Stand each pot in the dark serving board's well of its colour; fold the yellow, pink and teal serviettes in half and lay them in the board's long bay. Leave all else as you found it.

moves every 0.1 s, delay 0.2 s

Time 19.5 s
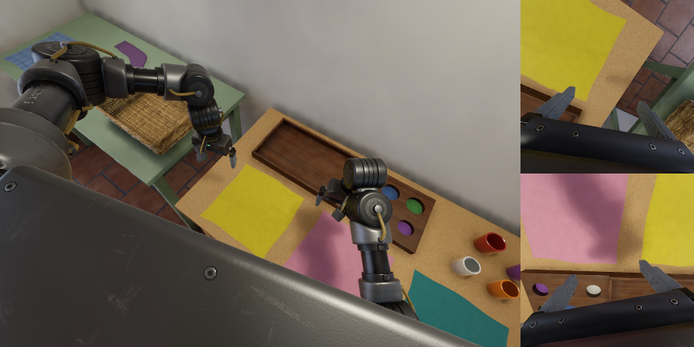C560 R556671318500600500406500535110e559639244 L461669361500600500407500536110e408575348 E521560

E401470
E394468
E408473
E439482
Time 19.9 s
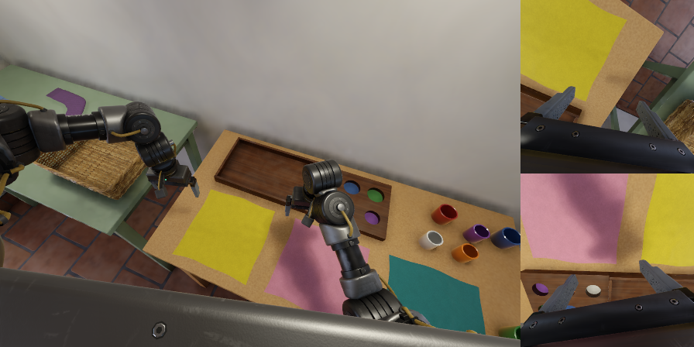C554 R528673330500600500400500506110e554641261 L425671343500600500400500506110e378576314 E504555

hold
hold
hold
hold
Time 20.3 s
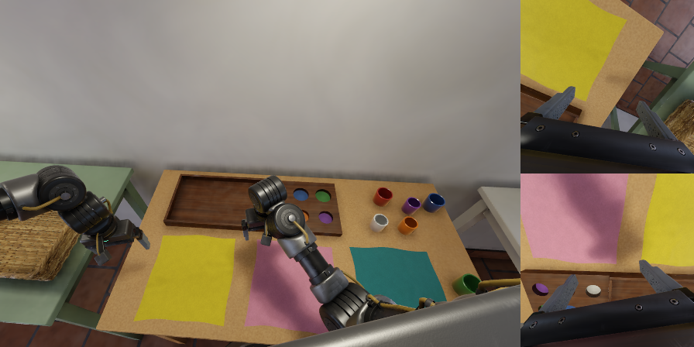C550 R501674333500600500402500480110e545642273 L399672319500600500402500480110e361578279 E488550

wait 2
L498499499500501500492
L496497497500501500473
L492495495500502500500
L489494494500503500460
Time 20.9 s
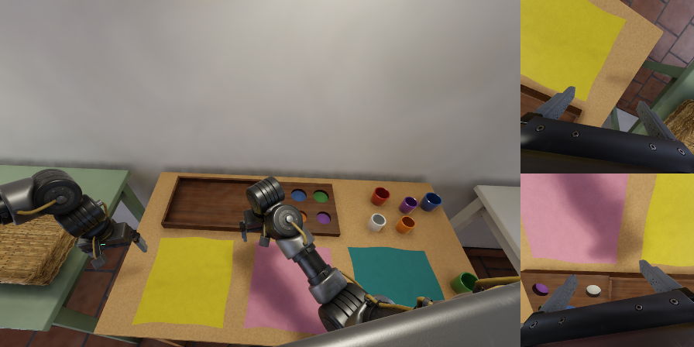C550 R501674333500600500402500479110e544642273 L398672318500600500402500480110e360578278 E488550

L487493492500503500470
L487493492500503500465
L487493492500503500500
L488493493500504500486
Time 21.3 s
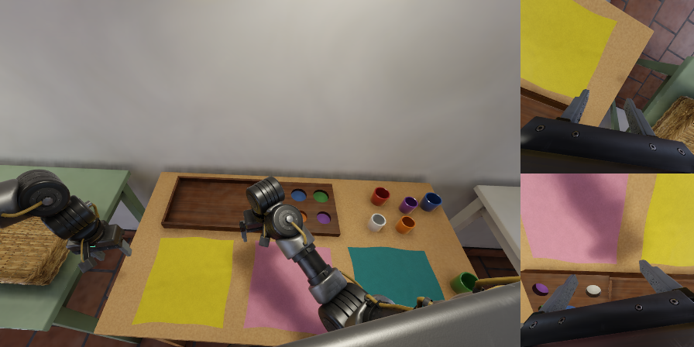C550 R501674333500600500402500479110e544642273 L393669315500600500401500483056e357576275 E488550

L491494495500503500500
L494496497
L497498498
hold
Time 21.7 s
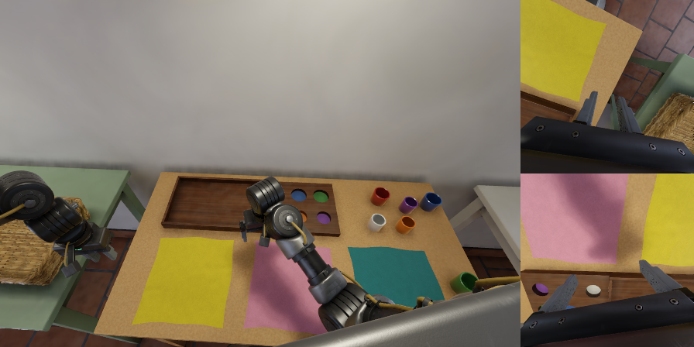C550 R501674334500600500402500479110e544642273 L389667313500600500401500488035e354574271 E488550

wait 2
R500500501
R501500506503500499500
R502499517507500498500
R504498529512499497500
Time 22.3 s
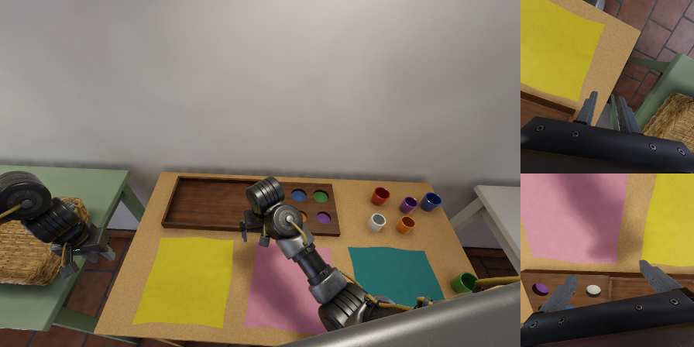C550 R501674334500600500402500479110e544642274 L388667313500600500401500488035e353573270 E488550

R506497541517498497500
R508495551522497497500 L500500501
R509493558525496497500
R511491563526494498500
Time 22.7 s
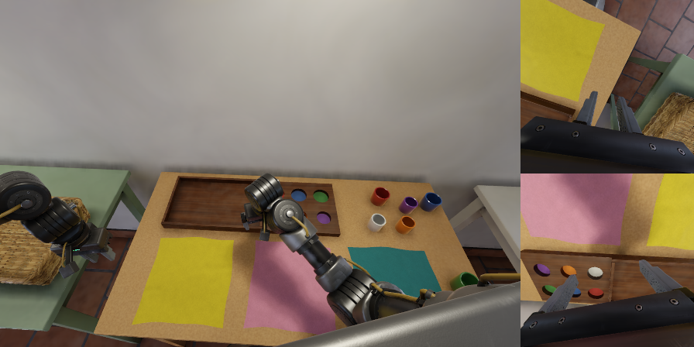C550 R502673347504598519403508478110e550641280 L388667313500600500401500488035e354573270 E488550

R514491564526493499500
R519492563524491501500e549471543
R527494560521490502500e555463544
R539498554515489502500e558457540
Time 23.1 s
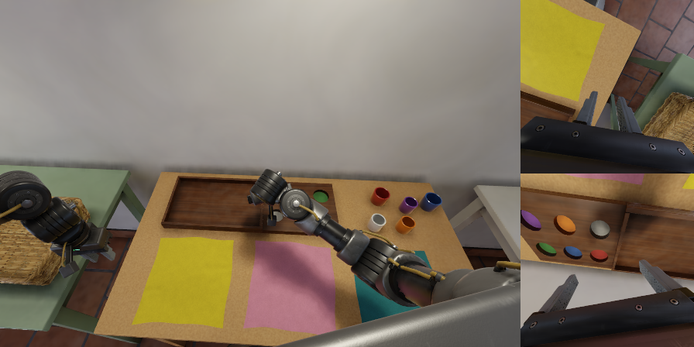C550 R507670371505585552405520476110e565635296 L388667313500600500401500488035e354573270 E488550

R552503547510490502500e559453533
R568506539504492502500e560448527
R582508529498496503500e560445520
R596508519492500503500e558443512
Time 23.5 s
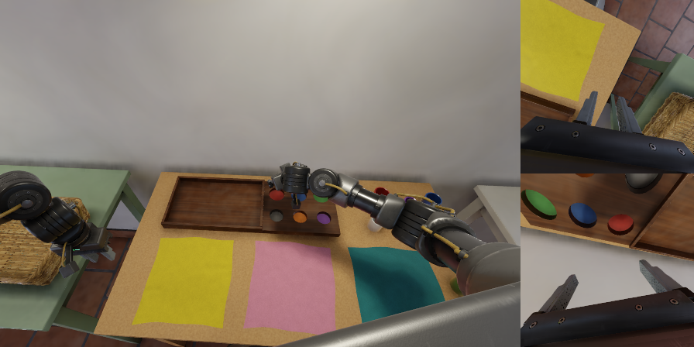C550 R524670392495573568408524467110e587618312 L388667313500600500401500488035e354573270 E488550

R606506509488505503500e554444504
R610502498486509504500e549447497
R607499487485513504500e544453491
R600495480485515505500e539458487
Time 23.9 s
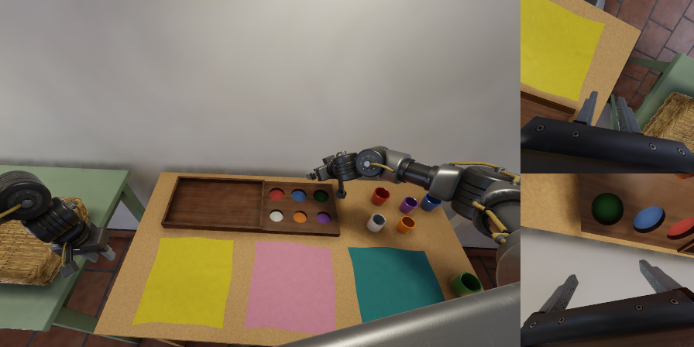C550 R562673399493580560407516467110e610596317 L388667313500600500401500488035e353573270 E488550

R589493475486516505500e533464485
R576493474488515505500e527470484
R560494475490513504500e520478486
R544494479493511503500e515484489
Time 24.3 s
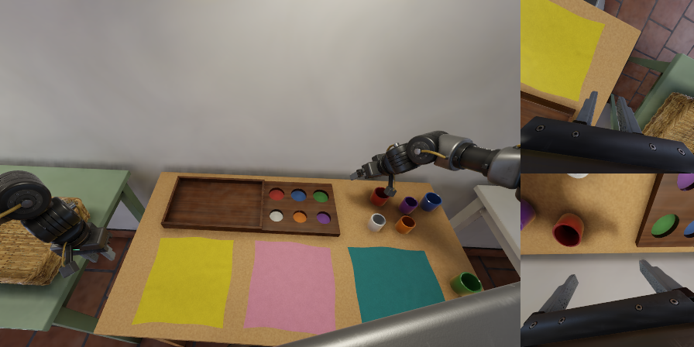C550 R601671391498590544401505485110e626579313 L388667313500600500401500488035e353573270 E488550

R526496487495507502500e508490494
R512498494
R503499499
hold
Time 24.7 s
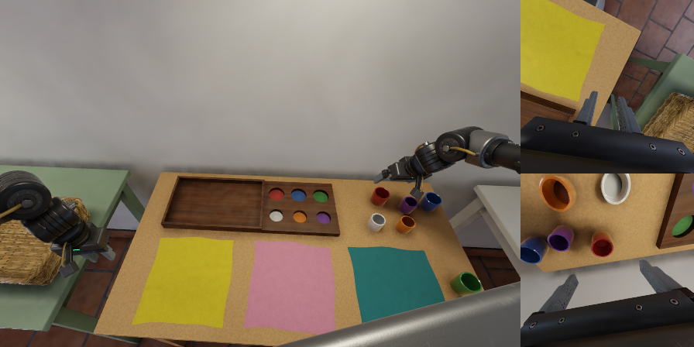C550 R617669384499593536400500498110e632572308 L388667313500600500401500488035e353573270 E488550

hold
hold
R500501500 L500501499
R500506500e500507500 L500506499e500505501
R500515500e500515500 L500515500e500513501
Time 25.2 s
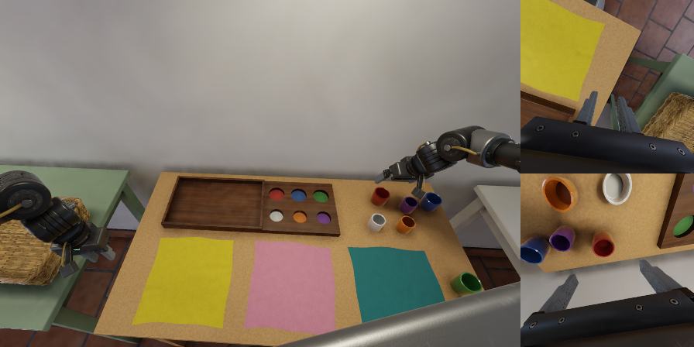C550 R617669384499593536400500498110e633572308 L388667313500600500401500488035e353573270 E488550

R500523500500501500500e500523500 L500523500e501522501
R500527501e499525500 L500527500e501526500
R500527500e499525501 L500527500e501526500
R500523500e500523500 L500523500e500523500
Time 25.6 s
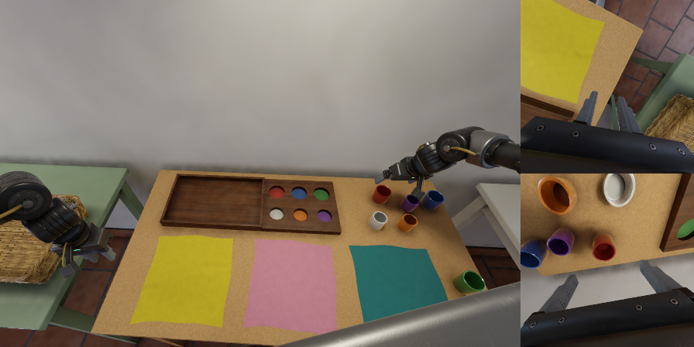C550 R617669384499593536400500498110e633573308 L388667313500600500401500488035e354574270 E488550

R500516500e502519499 L500516500e499519500
L500507500
hold
hold
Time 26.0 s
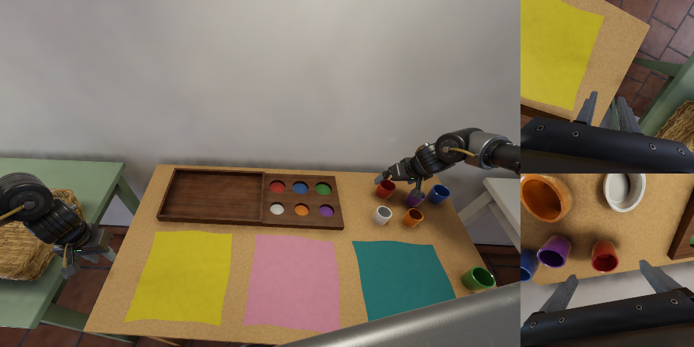C550 R617670384499593536400500499110e632573308 L388668313500600500401500488035e354574270 E488550

R500501499 L500501499
hold
R500501500500500500476
R500503503501499500500
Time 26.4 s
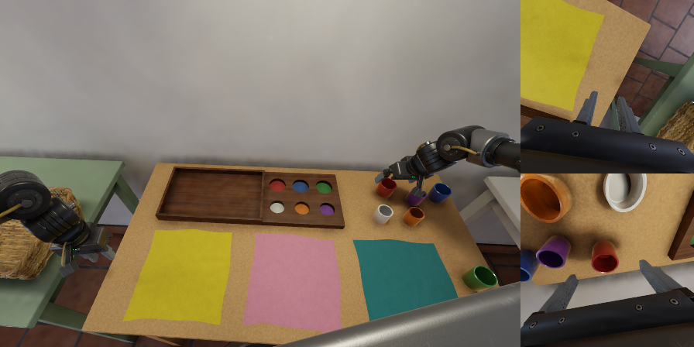C550 R617669384499593536400500499110e633571308 L388666313500600500401500488035e353573270 E488550

R501508508503499500472
R502516512504499500500
R503523513504500500482
R502527510503500500500
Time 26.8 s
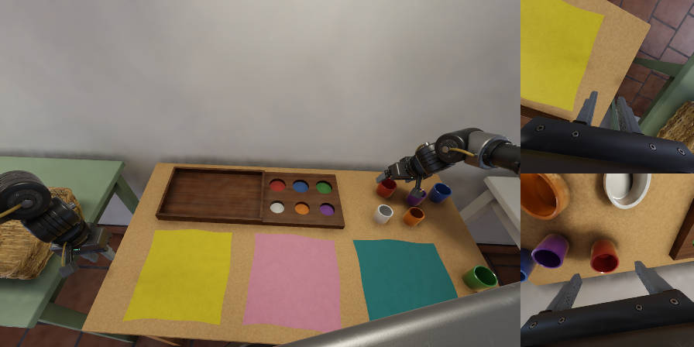C550 R617670385499593537400500498095e632573308 L388667313500600500401500488035e353573270 E488550

R501527505502500499497
R500523501
R500517499
R500510499
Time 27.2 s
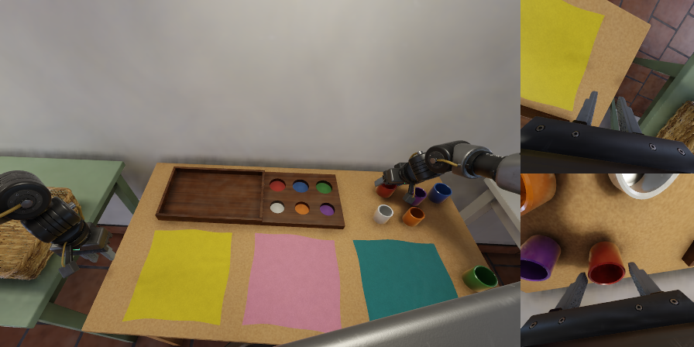C550 R618681389499591541400500498074e627579311 L388667313500600500401500488035e353573270 E488550

hold
R500501500
R500500500500500500478
hold
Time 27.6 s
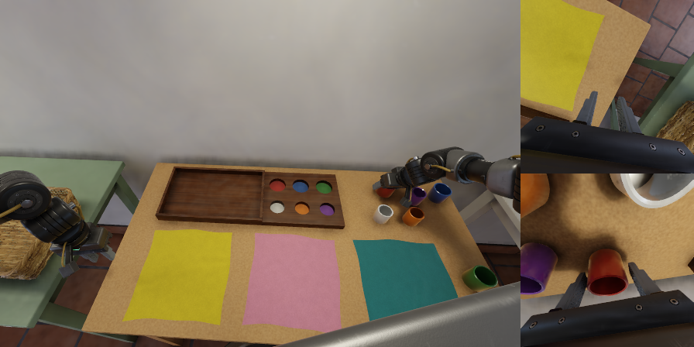C550 R618685389500591541400501498074e625583312 L388667313500600500401500488035e353573270 E488550

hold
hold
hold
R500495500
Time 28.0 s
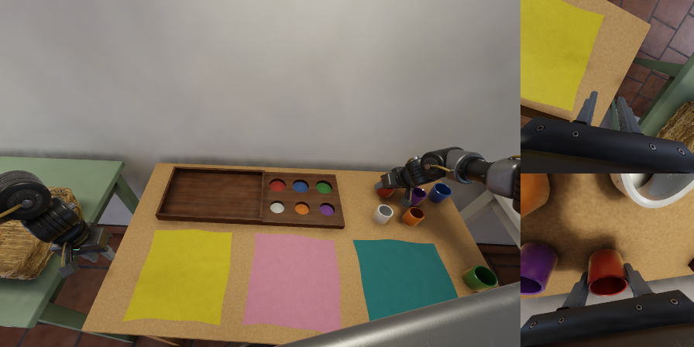C550 R618685389500591541400501498059e625583312 L388667313500600500401500488035e353573270 E488550

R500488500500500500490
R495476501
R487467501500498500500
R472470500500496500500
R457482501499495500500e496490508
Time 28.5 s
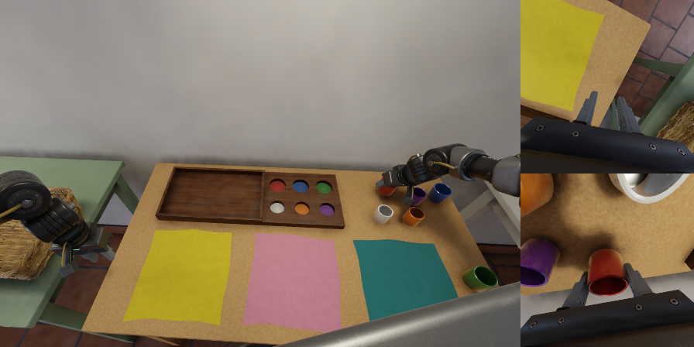C550 R618681389500591541400501498059e627580311 L388667313500600500401500488035e353573270 E488550

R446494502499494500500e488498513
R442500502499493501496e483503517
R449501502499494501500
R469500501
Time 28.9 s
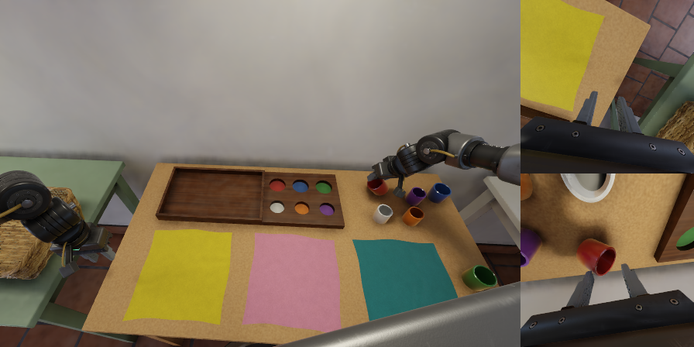C550 R606672390498591541400501493050e627576314 L388666313500600500401500488035e353573270 E488550

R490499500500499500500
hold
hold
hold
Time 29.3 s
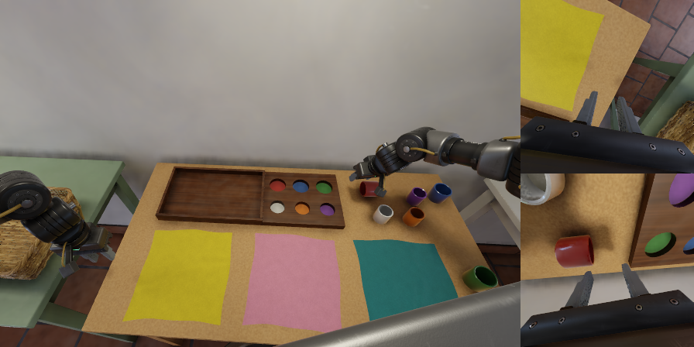C550 R589672390495591540401500486052e623577317 L388667313500600500401500488035e354573270 E488550

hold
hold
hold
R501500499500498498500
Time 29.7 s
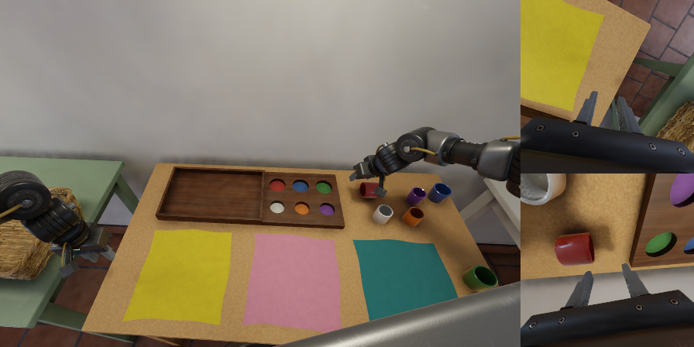C550 R589672390495591540401500486052e622577317 L388667313500600500401500488035e353573270 E488550

R502500499499496495503
R502500499498492491500
R503500499497489488506
R504500498496487486500
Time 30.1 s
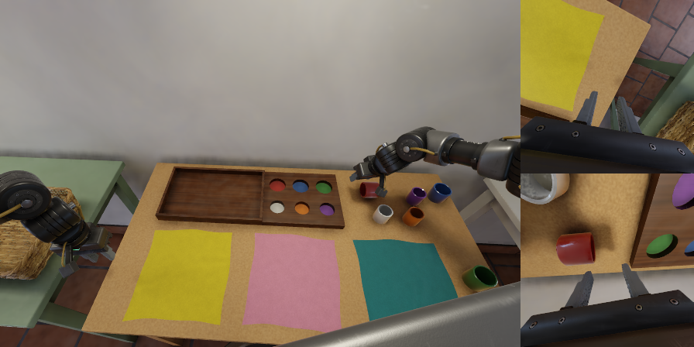C550 R590672390496592540401503484052e622577317 L388666313500600500401500488035e353573270 E488550

R505499499496487485503
R506499498495486485500
R505499498494486485503
R506500498493486485500
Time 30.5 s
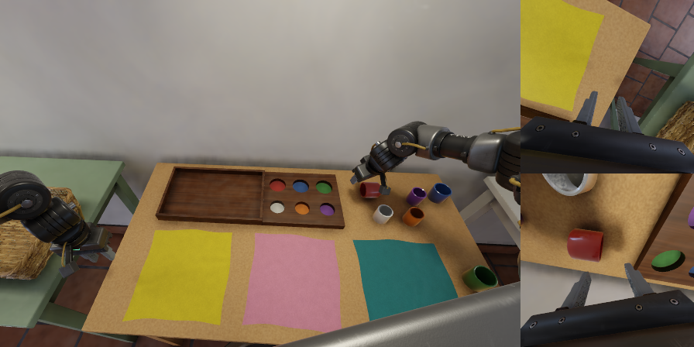C550 R592672389507593536408520467061e618576321 L388667313500600500401500488035e354573270 E488550

R504499498493486485500
R505499498493486485500
R505499498493486485505
R506499498492486486500
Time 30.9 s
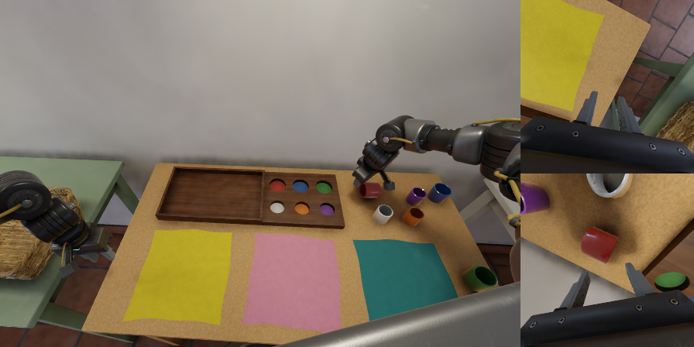C550 R594672388520593530422533448064e612574326 L388667313500600500401500488035e353573270 E488550

R505499498491486486503
R505498498491486486500e478496513
R504499498490486487503
R505498498489487487500
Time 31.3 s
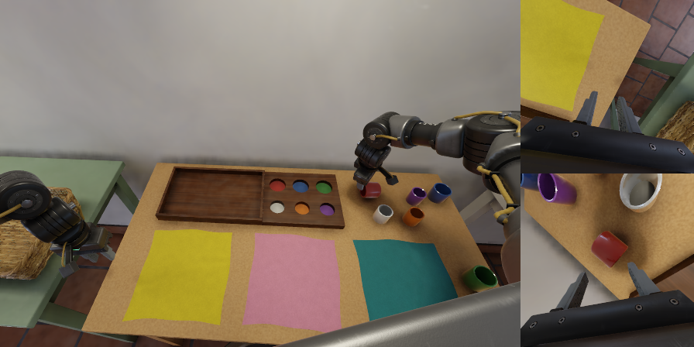C550 R596672388531592526439540432072e605574331 L388667313500600500401500488035e354573270 E488550

R505499498489487487503
R505499498489487487500
R506499498489487487503
R505498498488488487500
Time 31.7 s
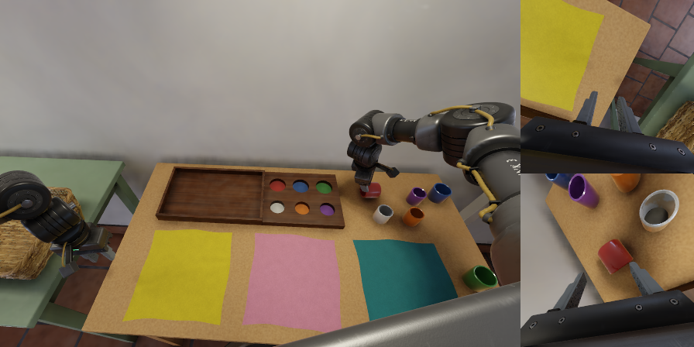C550 R598671387544587520464538415078e596573335 L388667313500600500401500488035e354573270 E488550

R505498498487488488500
R504498498487489489500
R504498498489490490503
R503499498491492492500
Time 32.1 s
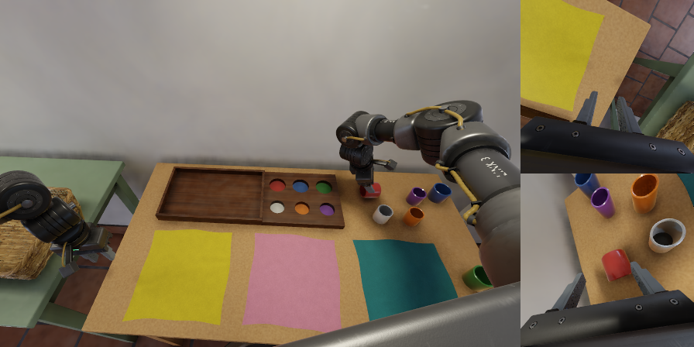C550 R600671386555582515483529406081e586575338 L388667313500600500401500488035e353573270 E488550

R503499498494495495500
R501500499497497497500
R500500500499499499500
R500500500
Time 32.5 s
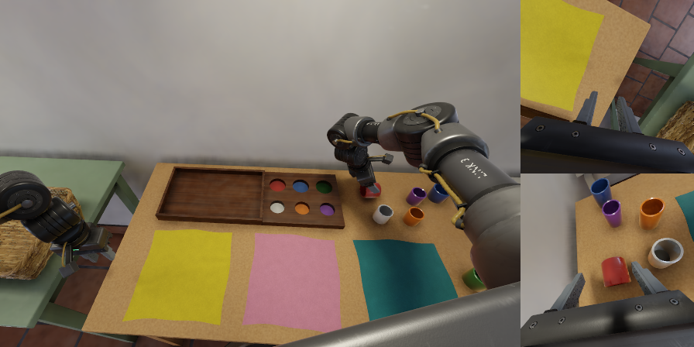C550 R601670386564576511499515401084e579577339 L388667313500600500401500488035e354573270 E488550

hold
hold
R500507500
R500514499
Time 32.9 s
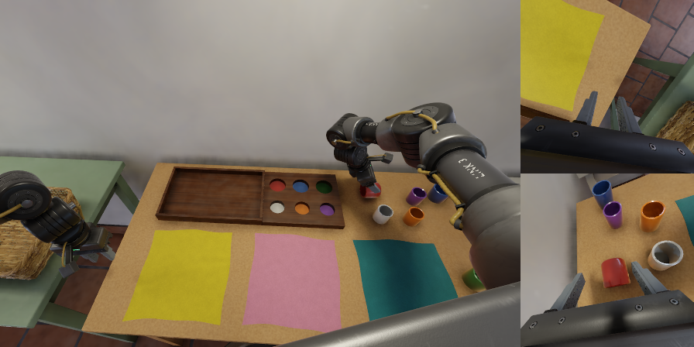C550 R601670386564576511500514401084e579577339 L388667313500600500401500488035e354573270 E488550

R500522499
R500525500
R500527499
R501525499
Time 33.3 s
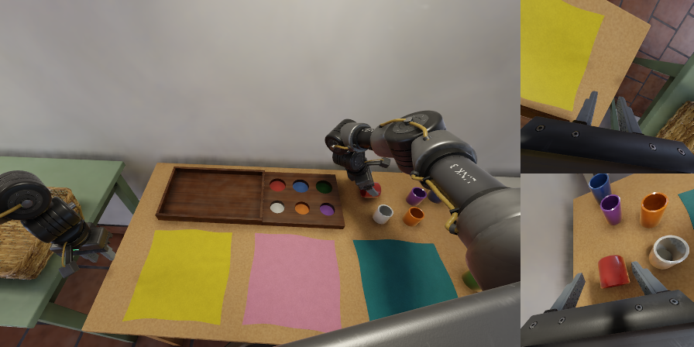C550 R601675386564576511500514401084e576581339 L388667313500600500401500488035e354573270 E488550

R501520499
R500514500
R500507500
R500503500
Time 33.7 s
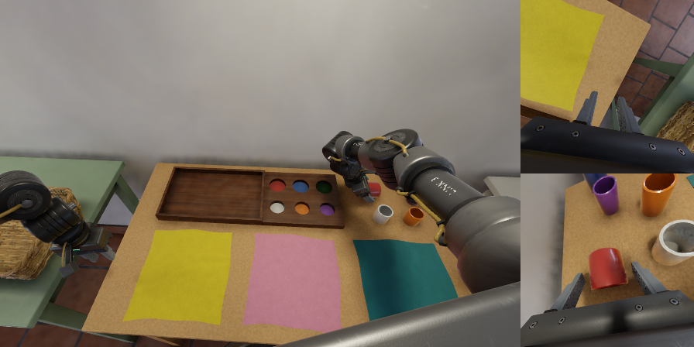C550 R602685385564576510500514401084e570590336 L388667313500600500401500488035e354573270 E488550

hold
R500500500500500500466
hold
hold
hold
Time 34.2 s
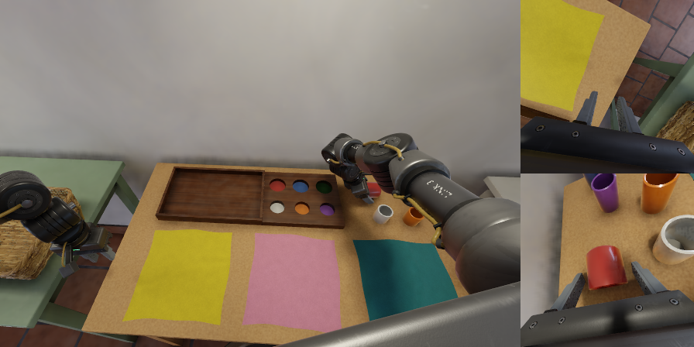C550 R602687385564576511500514401084e568593335 L388667313500600500401500488035e353573270 E488550

hold
hold
R500498500
R500491500
R500482500
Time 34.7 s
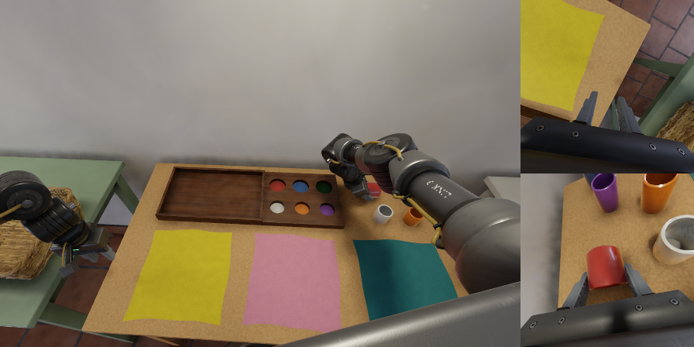C550 R602687385564576511500514401059e568593335 L388667313500600500401500488035e353573270 E488550

R500471500
R499463500501500500500
R492463500504502503500e523463508
R483468501507504507500
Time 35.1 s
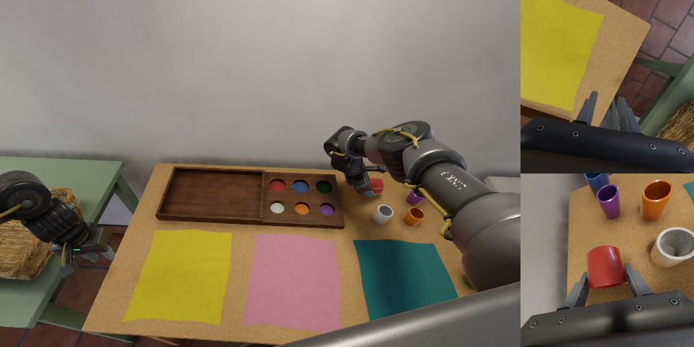C550 R601681385564576511500514401059e574586337 L388667313500600500401500488035e354573270 E488550

R475481502510505510500
R469494503512506512500
R467501503513507513500
R467501504512507514500
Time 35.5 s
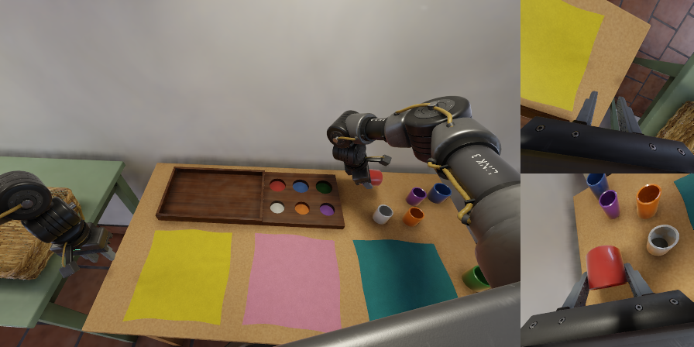C550 R596668386558580515495523403059e583574339 L388667313500600500401500488035e354573270 E488550

R467501503512507514500
R466501503512507515500
R467501503512507515500
R467500503511507515500
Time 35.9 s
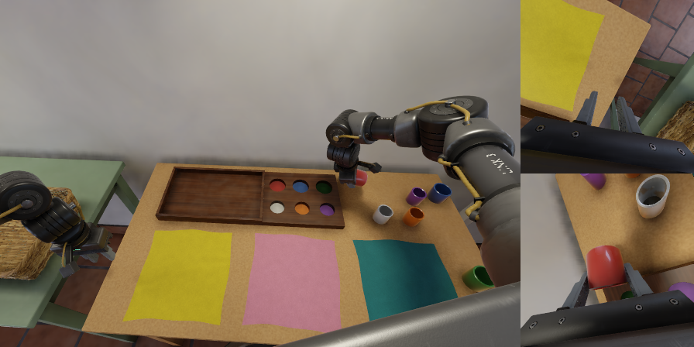C550 R581669387543586526478538410059e587572338 L388667313500600500401500488035e353573270 E488550

R466499503511507515500
R466499503511507516500e508502497
R466500503510507516500
R466499503509507516500
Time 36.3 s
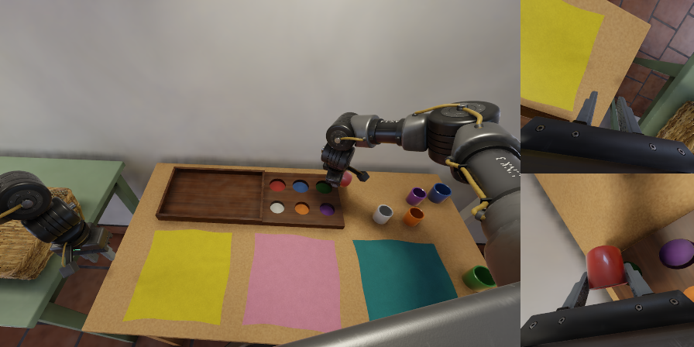C550 R569669389530589535463545419059e591574337 L388667313500600500401500488035e353573270 E488550

R466499503509507517500
R467499503509507517500
R467499503509507517500
R467499503508507517500
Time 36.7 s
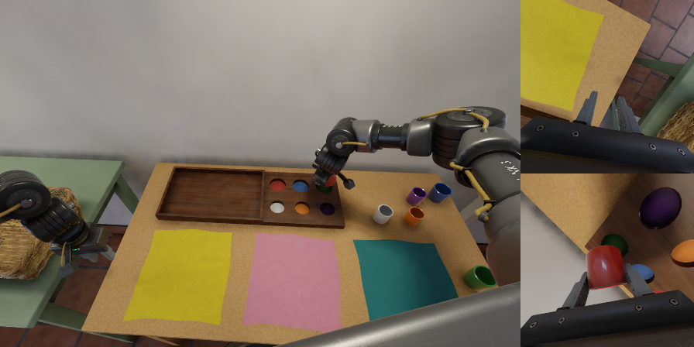C550 R554668390512588546443544431059e594575335 L388666313500600500401500488035e354573270 E488550

R466499503508506517500e503510495
R466498503507506518500e501509496
R466498502507506518500
R467498502506506518500
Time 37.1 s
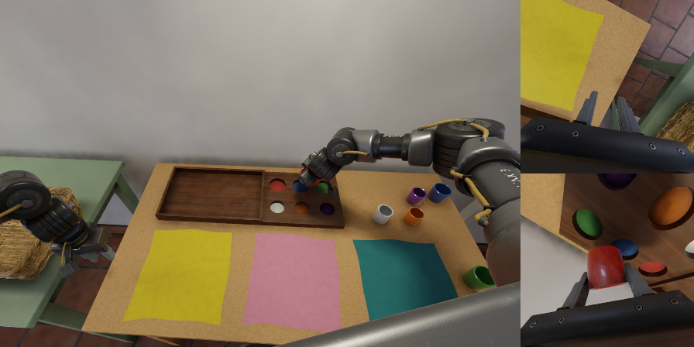C550 R540668392496583555427536442059e596580333 L388667313500600500401500488035e353573270 E488550

R467498502506506518500
R467498503506506518500
R467498502505505518500
R469499502505504518500e494515496
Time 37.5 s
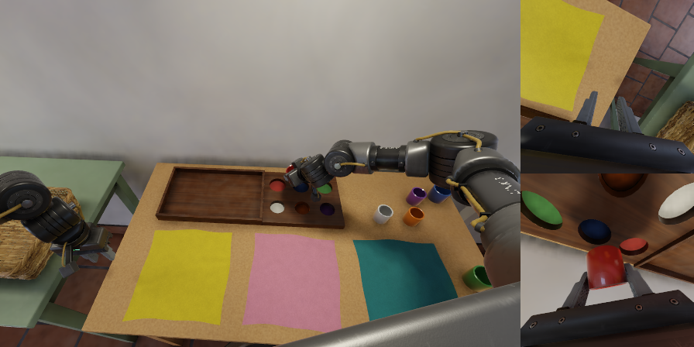C550 R527668393482576563415520451059e596585331 L388667313500600500401500488035e353573270 E488550

R474507502504504515500
R481516501503503511500
R489519500502501506500
R497516500
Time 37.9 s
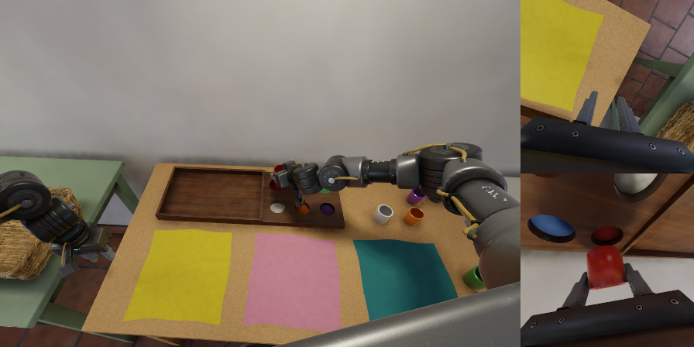C550 R516668394471567568410504457059e593592329 L388667313500600500401500488035e354573270 E488550

R500510499
R501504499500500500500
hold
hold
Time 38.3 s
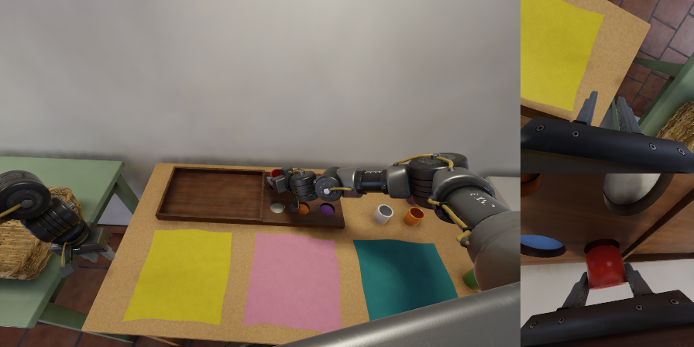C550 R513675394468564570409500458059e590597327 L388666313500600500401500488035e353573270 E488550

R500505501
R500510502
R500513502
R500511501
R500508500
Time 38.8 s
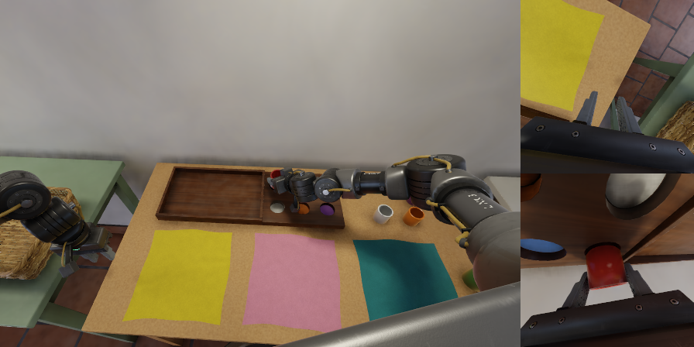C550 R513677394468564569409500458059e589598327 L388666313500600500401500488035e353573270 E488550

R500505499
R500503499
R500502499500500500513
R501501500
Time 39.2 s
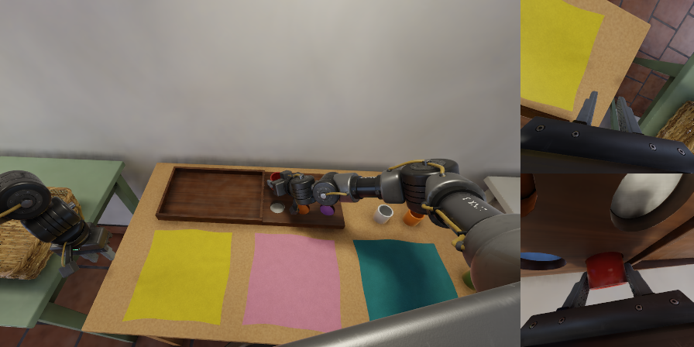C550 R513680394468564570409500458059e588601326 L388666313500600500401500488035e354573270 E488550

hold
hold
R500498500
R500491500e503493503
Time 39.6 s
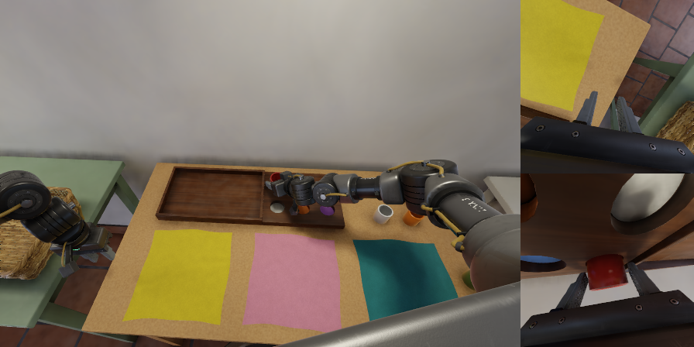C550 R514681394468564569409500458072e587601326 L388666313500600500401500488035e354573270 E488550

R501482500500500500504e507488505
R503471500e514482505
R509464499499501500500e521478504
R527472498498503500500e530479498
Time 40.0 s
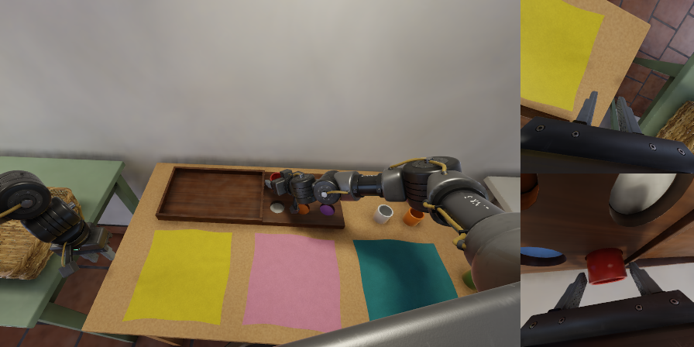C550 R514678394468564570409500458076e589599327 L388667313500600500401500488035e354573270 E488550

R545486497497505500500e536483492
R557497496496505500500e539487486
R560501496496505500503e538487484
R560502496496506500500
